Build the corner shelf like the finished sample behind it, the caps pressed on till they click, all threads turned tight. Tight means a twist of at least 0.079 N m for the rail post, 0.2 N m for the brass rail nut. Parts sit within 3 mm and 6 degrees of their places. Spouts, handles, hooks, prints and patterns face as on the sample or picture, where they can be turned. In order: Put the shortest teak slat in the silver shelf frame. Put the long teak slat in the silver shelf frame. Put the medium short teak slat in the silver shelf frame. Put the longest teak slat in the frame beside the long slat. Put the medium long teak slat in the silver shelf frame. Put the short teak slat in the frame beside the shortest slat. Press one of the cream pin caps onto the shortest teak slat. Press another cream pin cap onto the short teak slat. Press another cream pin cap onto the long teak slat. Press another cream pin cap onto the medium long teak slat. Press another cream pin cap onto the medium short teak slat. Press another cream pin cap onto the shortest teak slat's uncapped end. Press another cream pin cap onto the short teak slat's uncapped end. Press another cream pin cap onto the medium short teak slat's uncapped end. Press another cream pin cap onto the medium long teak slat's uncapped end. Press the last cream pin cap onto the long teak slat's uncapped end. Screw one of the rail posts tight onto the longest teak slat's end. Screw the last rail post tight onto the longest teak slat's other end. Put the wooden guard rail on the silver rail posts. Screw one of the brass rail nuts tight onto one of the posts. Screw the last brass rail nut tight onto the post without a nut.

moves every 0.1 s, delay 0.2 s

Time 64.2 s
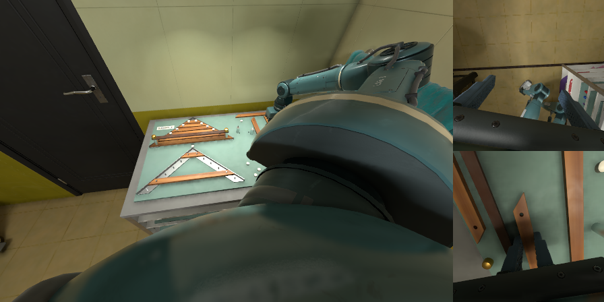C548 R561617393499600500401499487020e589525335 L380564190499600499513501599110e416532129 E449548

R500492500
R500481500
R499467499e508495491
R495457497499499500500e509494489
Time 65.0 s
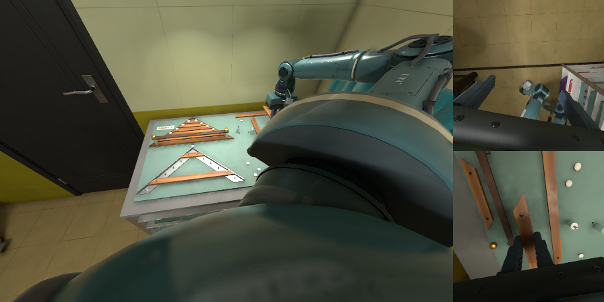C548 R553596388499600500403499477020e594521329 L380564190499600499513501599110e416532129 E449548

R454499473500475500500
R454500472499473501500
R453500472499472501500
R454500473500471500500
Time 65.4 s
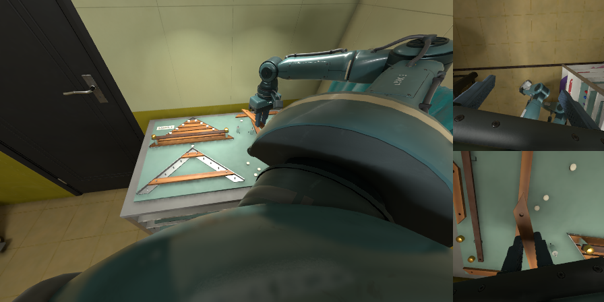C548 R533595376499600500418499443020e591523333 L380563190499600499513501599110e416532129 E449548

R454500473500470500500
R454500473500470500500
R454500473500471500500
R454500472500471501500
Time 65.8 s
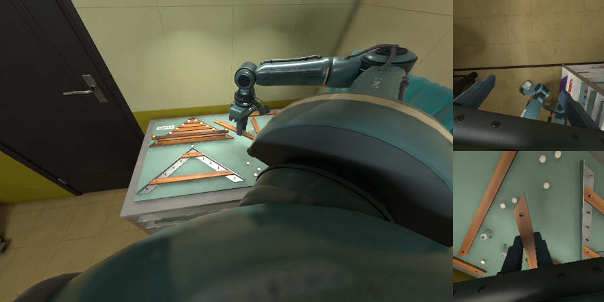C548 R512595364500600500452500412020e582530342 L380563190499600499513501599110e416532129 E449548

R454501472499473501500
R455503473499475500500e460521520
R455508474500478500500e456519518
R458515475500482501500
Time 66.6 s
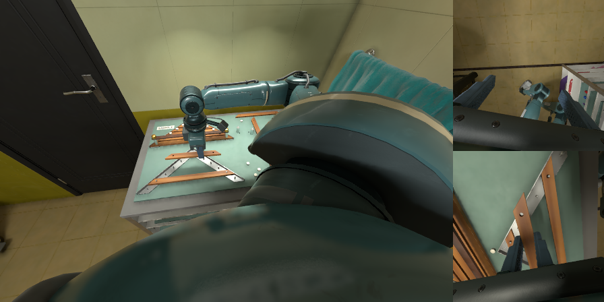C548 R477605344500600499514499401020e551548355 L380563190499600499513501599110e416532129 E449548

R499508500
R501502500500500500500
hold
hold
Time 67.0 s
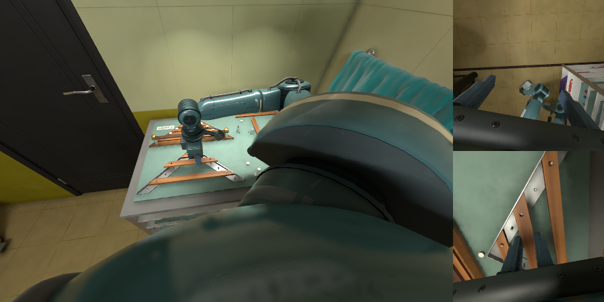C548 R476610343500600499515499401020e550550355 L380563190499600499513501599110e416532129 E449548

R500503500
R500507500
R500508500
R500507500
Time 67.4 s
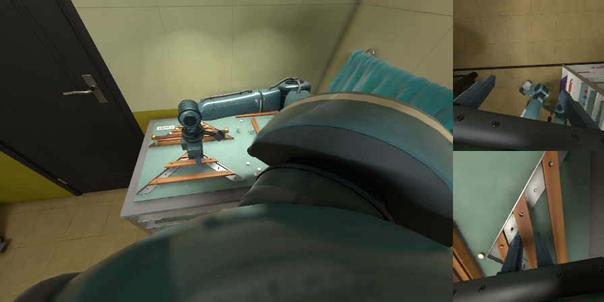C548 R476612343500600499515499401020e550551355 L380563190499600499513501599110e416532129 E449548

hold
hold
hold
R500503500
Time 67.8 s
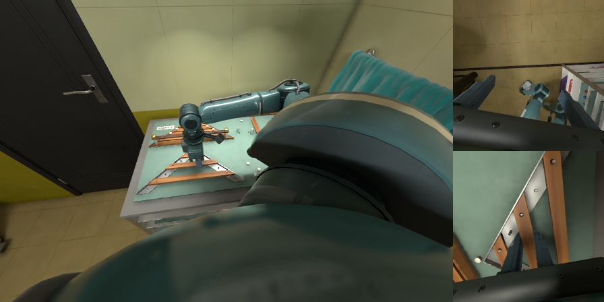C548 R476613343500600499515499401020e550552355 L380563190499600499513501599110e416532129 E449548

R500505500
R500505500
R500504500
hold
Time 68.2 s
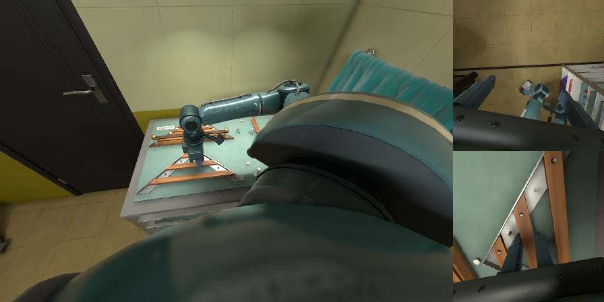C548 R476615344500600499514499401020e550552354 L380563190499600499513501599110e416532129 E449548

hold
R500501500500500500510
R500501500500500500506
hold
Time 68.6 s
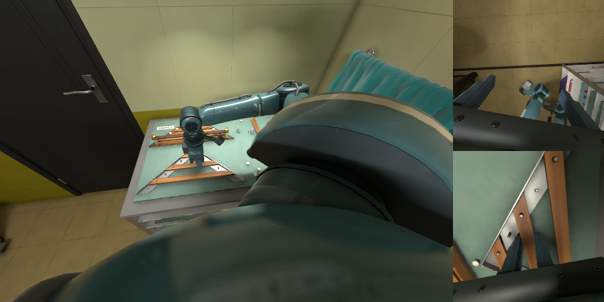C548 R476616344500600499514499401020e550552354 L380564190499600499513501599110e416532129 E449548

hold
hold
hold
R500491500
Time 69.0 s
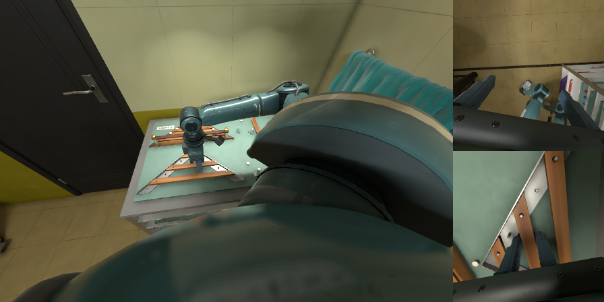C548 R476616344500600499514499401026e550552354 L380563190499600499513501599110e416532129 E449548

R503482501500499500511
R516476504500493500500
R532475507500486500500
R545483509500477500500
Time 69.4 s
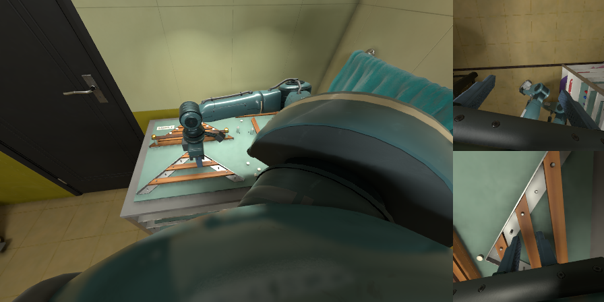C548 R479609344500600499519499402037e553549354 L380564190499600499513501599110e416532129 E449548

R552495510500468499500
R554500511500462499500
R555500511500459500500
R555500511500458500500
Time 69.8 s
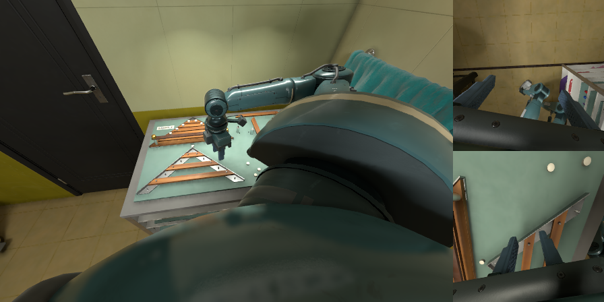C548 R501605348500600499560499420037e574537347 L380563190499600499513501599110e416532129 E449548

R554500511500457500500
R554500511500458499500e531470466
R554500511501461499500e526474465
R550500511500467500500
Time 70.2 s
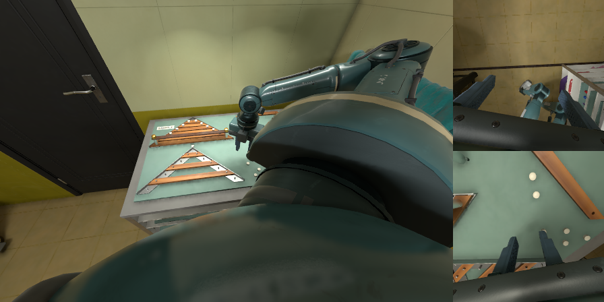C548 R525605353500600499596500471037e591522332 L380563190499600499513501599110e416532129 E449548

R545500509500474500500
R532500506500483500500
R520500504500491499500
R509500503
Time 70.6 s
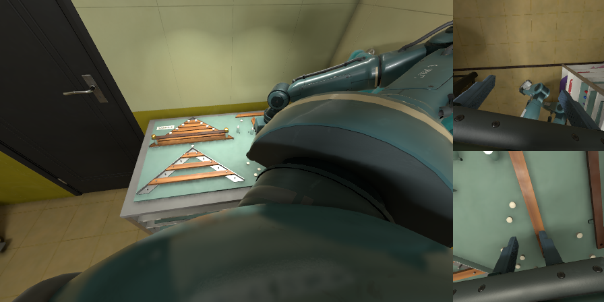C548 R544605356499600499599502510037e598513320 L380563190499600499513501599110e416532129 E449548

R502500501500499500500
hold
hold
R499501506
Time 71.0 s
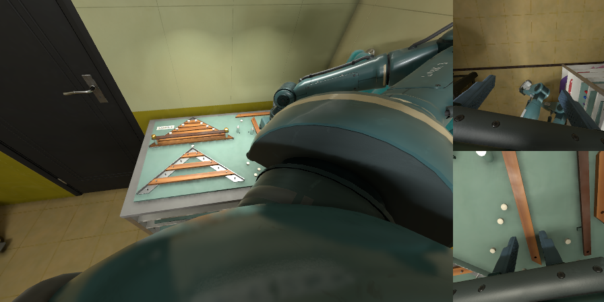C548 R547605357499600499599501513037e598512319 L380563190499600499513501599110e416532129 E449548

R498503513
R496505525
R495507534
R495510536
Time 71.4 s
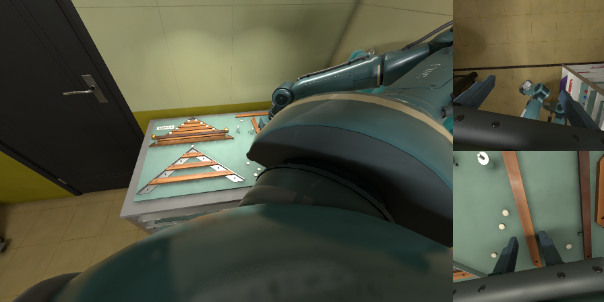C548 R546606363499600499599501513037e597514323 L380563190499600499513501599110e416532129 E449548

R496512531
R497515520
R499518509
R500515502
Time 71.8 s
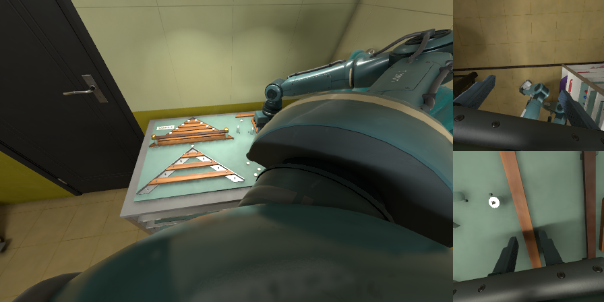C548 R544611376499600499599501513037e592521332 L380563190499600499513501599110e416532129 E449548

R500509500
R500504500
R500501500
hold
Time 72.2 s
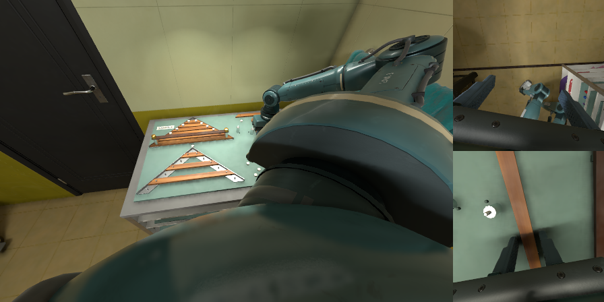C548 R544616377499600499599501513037e590522333 L380563190499600499513501599110e416532129 E449548

R499500500500500500463
R500500500
hold
hold
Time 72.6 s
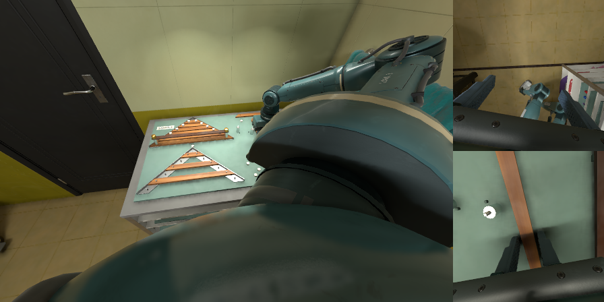C548 R544616377499600499599501513023e590523334 L380563190499600499513501599110e416532129 E449548

hold
hold
hold
hold
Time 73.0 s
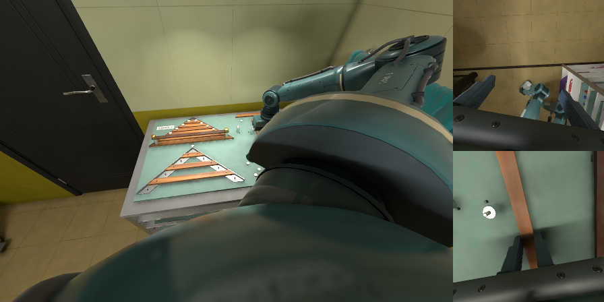C548 R544616377499600499599501513020e590522333 L380563190499600499513501599110e416532129 E449548

R500492500
R499482499
R496468497500501500500
R491460493500504500500e508494489
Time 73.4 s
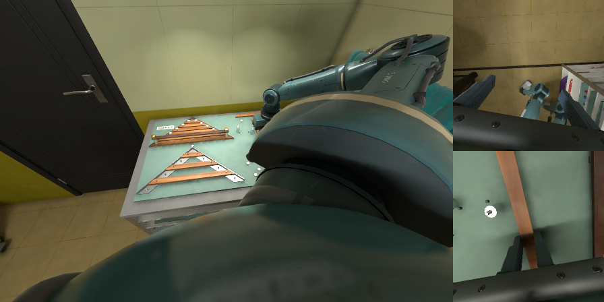C548 R544612377499600499599501513020e591521332 L380563190499600499513501599110e416532129 E449548

R479467483500510500500e505499494
R466480474500516500500
R460491470500521500500
R458498468499525500500
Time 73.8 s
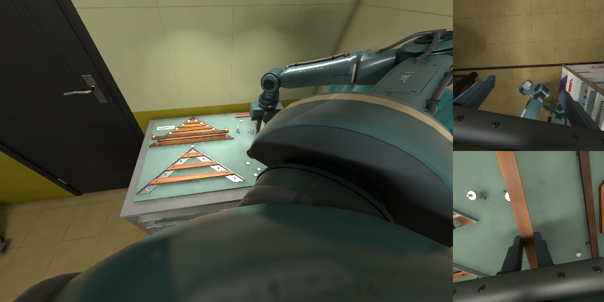C548 R535599370499600500600501499020e593520330 L380564190499600499513501599110e416531129 E449548

R458500468499528500500
R458500468500530500500
R458500467500532500500
R458500467500533501500
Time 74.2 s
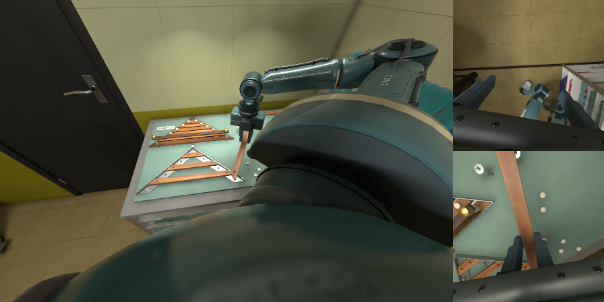C548 R516598356500600500591500459020e586527338 L380564190499600499513501599110e416532129 E449548

R458500468499533501500
R458500468499532500500
R457500467500531500500
R458500468500529501500
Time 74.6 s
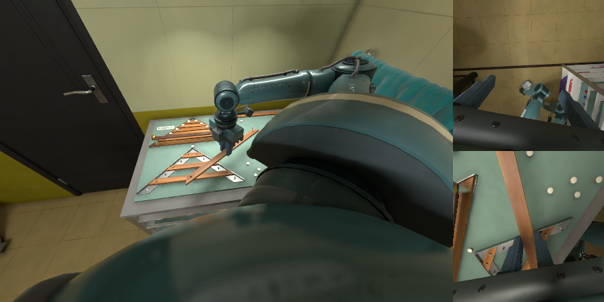C548 R497598341501600499561499421020e571539349 L380564190499600499513501599110e416532129 E449548

R458503468500526501500e447525514
R460507469499523500500e445523509
R466515474499517500500e454522503
R475523481500511501500
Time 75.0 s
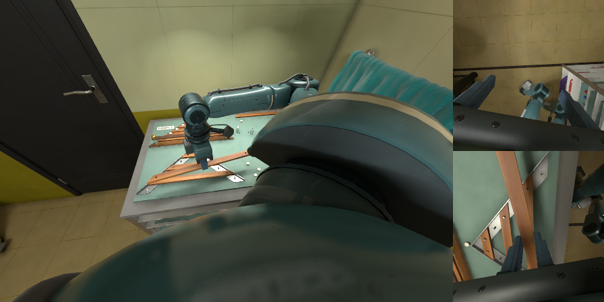C548 R479600327501600500526499403020e547551355 L380564190499600499513501599110e416532129 E449548

R487522489500506501500
R495516496
R499508500
R500502500500500500500
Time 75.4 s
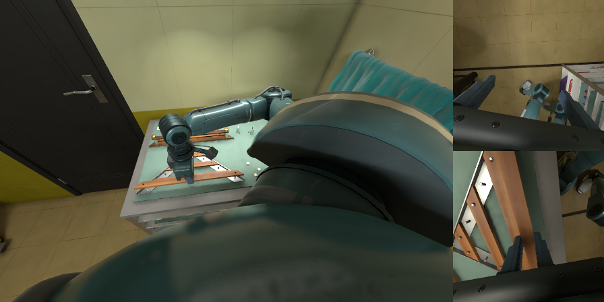C548 R472609322501600500515500401020e539557354 L380564190499600499513501599110e416532129 E449548

hold
hold
R500503500
R500506500
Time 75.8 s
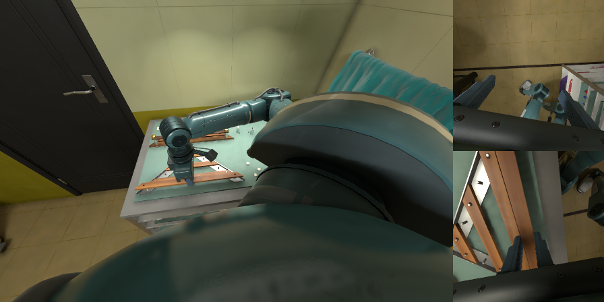C548 R472609322501600500515500401020e539557354 L380564190499600499513501599110e416532129 E449548

R500508500
R500507500
R500504500
hold
